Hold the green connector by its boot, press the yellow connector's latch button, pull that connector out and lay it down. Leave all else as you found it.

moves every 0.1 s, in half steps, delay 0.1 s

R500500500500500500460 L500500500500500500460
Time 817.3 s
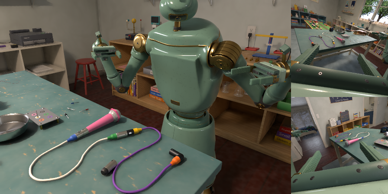C523 R450561507534507406406499466110e458623574 L580561431402510483483500599110e639609490

R496494500503498501460 L494502496501502502460
R490484497507496502460 L484508491503504501460
R482472488515496501500 L464518479507508502463
R475460475524498501500 L445528470510510503500
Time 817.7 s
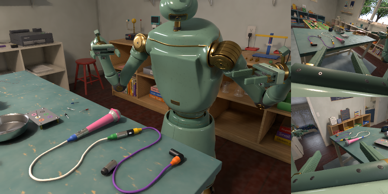C523 R448558506536513408407500463089e450618574 L576563429401509487486498599070e639609487

R481458456529502497460 L432534462513510501500
R492464439529510491470 L423536461515510499500
R509478428523518487500e447446452 L419536463515508494500
R523492420518526487500e469466441 L415536462513504491500
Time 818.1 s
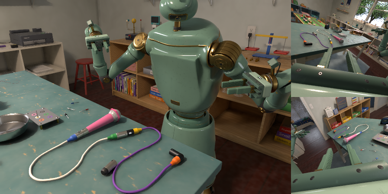C523 R445551494532530410405512470040e432602568 L560570421401511495494488599040e639609476

R533502419513532484500e483478438 L412534465512500487500
R540508420509534484500e492484439 L411530468513498484500
R543514423507534484500e497488437 L409528471512496480500
R545518427506534487500e498482439 L410528472510496477500
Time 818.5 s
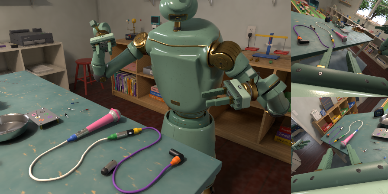C523 R453554476514537408403524495040e429598555 L540577413403523497492479598040e639604457

R544518436504530488500e490472452 L414526477510494475500
R539516446503526490500e485464461 L417522480507494474500
R534514455502522493500e472442478 L425518484506494476500
R532512462502516493500e454406503 L437514488505494479500
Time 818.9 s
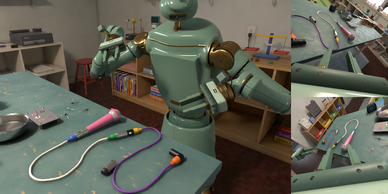C523 R460558464497540408406530516040e426589547 L522583409408540496485475596040e635589436

R531512469502514495500e446374514 L447512490503494480500
R527514475502512495500e456356513 L454510492503494480500
R523514476500510496500e475348507 L456508491504494481500
R522514479503510497500e489342500 L452508493503496480500
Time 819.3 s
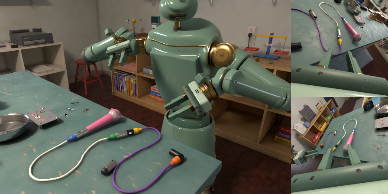C523 R465561457488540409409533527040e417560549 L512585407415553494478475594040e625581422

R522514479505510496500e512332487 L443508492501496476500
R524516478505512496500e533330474 L437508492502494471500
R524520474505514496500e564334454 L433510494501494470500
R526522468505518496500e577368434 L433508494500494468500
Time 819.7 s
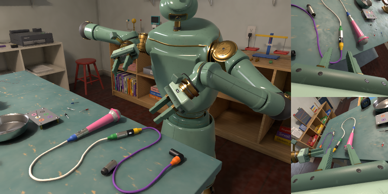C523 R469564451480542411414535536040e424525542 L499588405428569492470479593040e604582413

R532526460505524496500e579420410 L434508495502494465500
R539530451506530493500e584462389 L432508496502494465500
R546532446506532493500e591482386 L437504497500494466500
R551534444507534495500e604486391 L439502498500496466500
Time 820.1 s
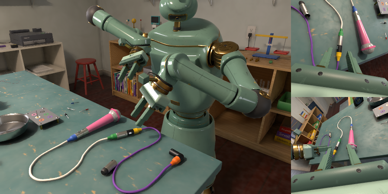C523 R476569441464546419425537554040e442514521 L485590403448585491461486591040e579574407

R552536441507536495500e620488400 L442502499500496468500
R554538441507536495500e620504411 L446502499499496470500
R554536445507536497500 L458500501499498475500
R553538448507534497500 L470502501499498481500
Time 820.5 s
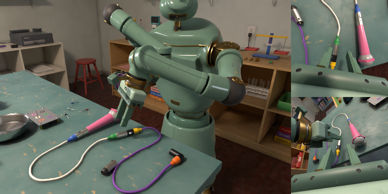C523 R486577428445551433443536574040e466515502 L474591403468594490457494590040e559564409

R546530457505526496500 L483500500
R534520472505518496500 L494498500499500498500
R520510484504510499500
R509504495 L501498502500500500500
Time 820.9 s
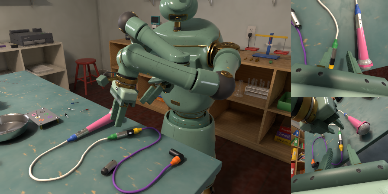C523 R493582421437554444456535583040e479521494 L471591403472595490456496590040e555561410

hold
hold
hold
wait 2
L501496502
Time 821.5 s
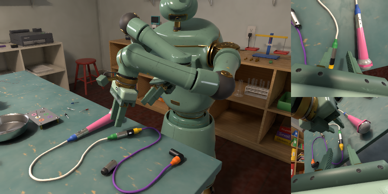C523 R494582420437554444456535583040e479522494 L471591403472596490456496590040e555561410

hold
hold
L502500499
L502506493503498503500
L502514484508498505500
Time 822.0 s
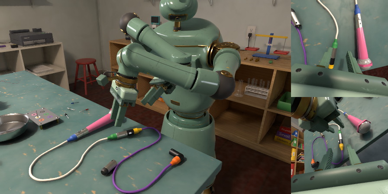C523 R494582421437554444456535583040e479522494 L472591402472595490456496590040e555562410

L500526478511498506500
L496536478509496507500
L492538486
L490534495
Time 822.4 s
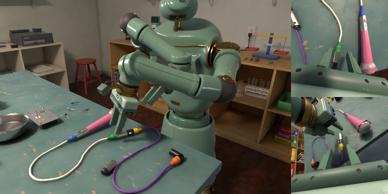C523 R494582420437554444456535583040e479522494 L471597398468595496454488588040e557567410

L492524501501500502500
L494514500
L498506501
hold
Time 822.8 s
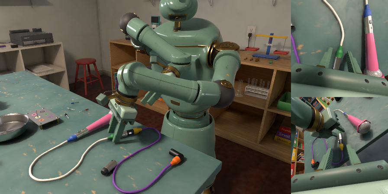C523 R494582420437554444456535583040e479522494 L469602397467594497454487588040e556570411

hold
hold
L500498500500500500460
hold
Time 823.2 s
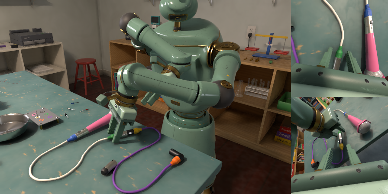C523 R494582420437554444456535583040e479522494 L469602398467594497454487588040e556570411

hold
hold
R500500500
R493506494 L501496502502500499500
R487514488 L498494501504498500500
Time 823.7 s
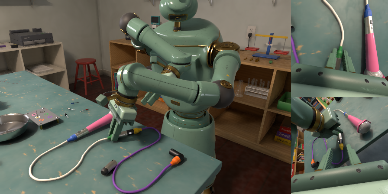C523 R493582420437554444456535583040e479522493 L469602398467594497454487588017e556569411

R479522478 L498492501507496502500
R471530470498498501500 L498490501510494503500
R469534465 L497490499510494503500
R470532467500496500500 L496492500507496502500
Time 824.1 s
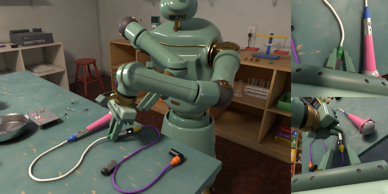C523 R488588415437553443455535582040e477528491 L469601397466594501452481585017e555569411

R475526475 L498492501504498500500
R481518484
R493508492
hold
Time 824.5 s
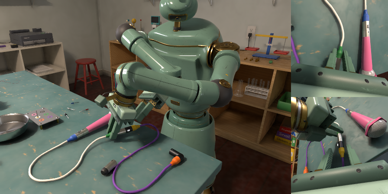C523 R483593410438554443454534582040e475533490 L468600397465594503451479584017e555569411

hold
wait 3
R501496502
hold
hold
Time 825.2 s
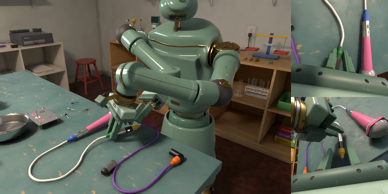C523 R483593410438553443454535582040e475533490 L468600397465594503451479584017e555569411

hold
R497504497
R490510491499502503500
R482516486499504503500 L500498500
R478520483
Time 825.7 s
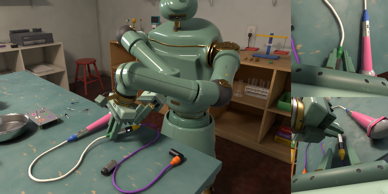C523 R481595408437553443455534582040e475535490 L468600397465594503451479584017e555569411

R478518483
R481514484
R487508488
R491506493
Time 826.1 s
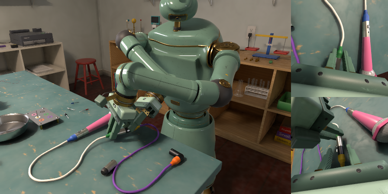C523 R476599404436553444455534583040e475539489 L468600397465594503451479584017e555569411

R497502497
hold
hold
hold
R501498502499502498460 L501498502
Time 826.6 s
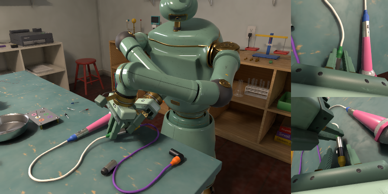C523 R476599404436552444455534583040e475540489 L468600397465594503451479584017e555569411

hold
R501498502500500500500
hold
R504498500
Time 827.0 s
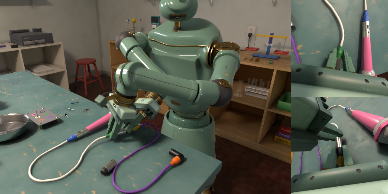C523 R476600404436553444456534583018e475540489 L468600397465594503451479584017e555569411

R508498503
R513498506
R516498507
R518498508
R521498509
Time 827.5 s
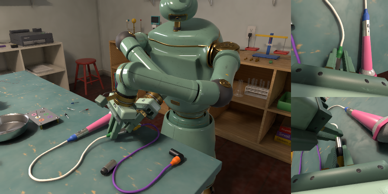C523 R476600405435552444457535583018e475540489 L469600398466594504451478584017e555569411

R523498510
R519496510
R514496508
R511498506
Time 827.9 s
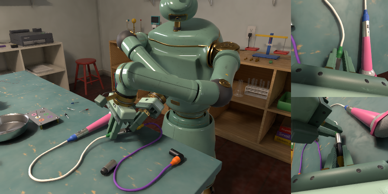C523 R480599406436553444456535583018e476539489 L468600397465594503451479584017e555569412

R511498506
hold
R503498503
hold
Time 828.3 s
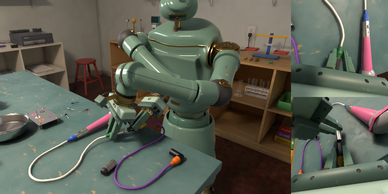C523 R482599407436553444456535583018e477538489 L468600397465594503451479584017e555569412

hold
R503498501503496503500 L500498500
R504500500507490508500 L498498501498502501500
R508502499511484511500 L497500499496502500500
R512502498514480514500 L495502498493502498500
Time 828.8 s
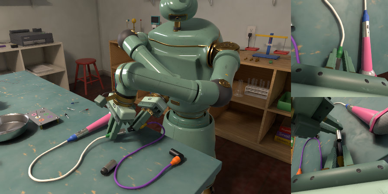C523 R482600407437553443451530582018e477538489 L468600397465594503451479585017e554569412

R514502497517476515500 L495502498493504498500
R514502497517476517500e496502501 L495502498493504498500
R511504500515480516500 L497502497494502500500
R510508498513482512500 L497504499494502500500
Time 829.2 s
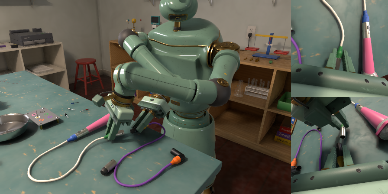C523 R485600406441553439435513575018e477538489 L467601396467594499453484587017e553568412

R508508499509486507500 L498506501496502500500
R504506500506492504500 L498504501497502499500
R503502501503496503500
hold
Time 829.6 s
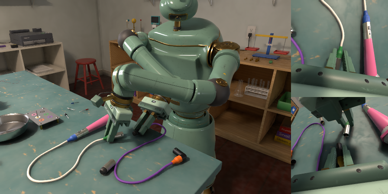C523 R486602406443554438429505570018e477538489 L466602396467594497454487588017e553568412

hold
hold
R501500502500500500522 L500500500500500500523
hold
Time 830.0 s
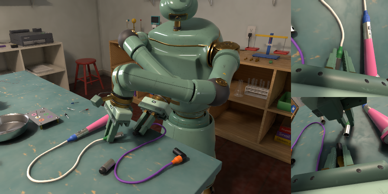C523 R486602406443554438429505570018e478538489 L466602396467594497454487588020e553568412

hold
R498500501
R501496504 L503494501
R504492509 L505486502
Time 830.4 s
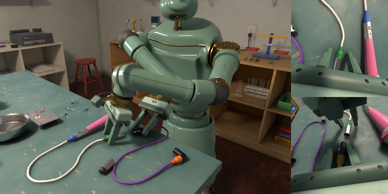C523 R487602406443554438428505570040e478538489 L466602396467594497454487588040e553568412

R511480517 L511470502
R522466528 L520452501
R528454539 L532434500
R528444551 L542422499
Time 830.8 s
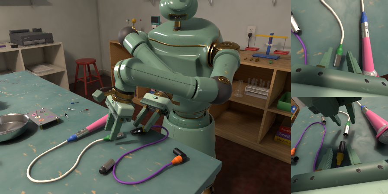C523 R490597410443554438428505570040e478531490 L469595396467594497454487588040e556563410

R529436558 L544420498
R528432562 L542426497
R523440555 L533444498
R518452542 L521466498
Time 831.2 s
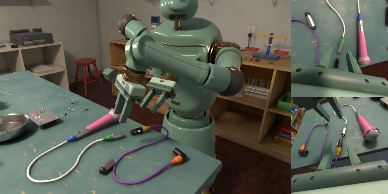C523 R496584422444554437428506569040e477519495 L478579395466594497454487588040e562555408

R512470525501502502500 L509486501
hold
hold
L500498500
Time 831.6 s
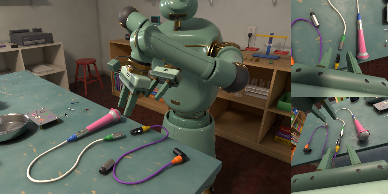C523 R498579426443554438429505570040e478515497 L480577395467594497454486588040e563554407

hold
hold
hold
L501498502
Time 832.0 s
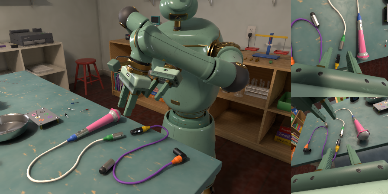C523 R498579426443554438429505570040e478515497 L480576395467594497454486588040e563554407

hold
hold
R501498502
hold
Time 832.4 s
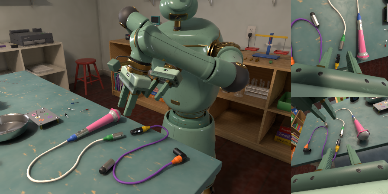C523 R498579426443554438429505570040e478515497 L480576395467594497454486588040e563554407

hold
hold
hold
hold
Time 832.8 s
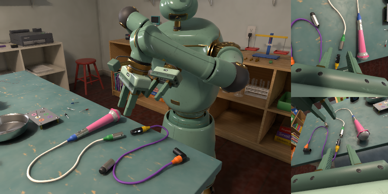C523 R498579426443554438429505570040e478515497 L480576395467594497454486588040e563554407

done
